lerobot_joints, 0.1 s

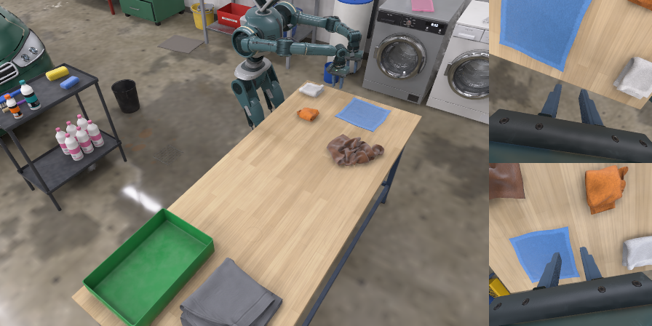R joints 104 11 -112 58 -70 79 -45, 595 -80 208, 6 1 -100, -100 4 -6, 34. L joints 83 22 -73 68 75 -97 -38, 587 129 202, 9 -1 -100, -99 -13 -9, 32. Torso joints 414. Base. Camera 1280 -1814 1350, -45 56 -69, 80 60 -4
{"right_j1.pos": 103.5, "right_j2.pos": 10.8, "right_j3.pos": -112.1, "right_j4.pos": 57.7, "right_j5.pos": -70.3, "right_j6.pos": 78.6, "right_j7.pos": -44.8, "right_grip.pos": 31, "left_j1.pos": 82.7, "left_j2.pos": 21.5, "left_j3.pos": -73.0, "left_j4.pos": 68.4, "left_j5.pos": 74.9, "left_j6.pos": -96.5, "left_j7.pos": -38.3, "left_grip.pos": 29, "t1.pos": 413.9, "forward.pos": 0.0, "left.pos": 0.0, "turn_left.pos": 0.0}

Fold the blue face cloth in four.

{"right_j1.pos": 103.1, "right_j2.pos": 9.0, "right_j3.pos": -111.8, "right_j4.pos": 55.2, "right_j5.pos": -70.2, "right_j6.pos": 78.9, "right_j7.pos": -45.2, "right_grip.pos": 31, "left_j1.pos": 83.8, "left_j2.pos": 18.8, "left_j3.pos": -73.1, "left_j4.pos": 62.5, "left_j5.pos": 75.2, "left_j6.pos": -96.2, "left_j7.pos": -44.8, "left_grip.pos": 29, "t1.pos": 413.9, "forward.pos": 0.1, "left.pos": -0.2, "turn_left.pos": 0.0}
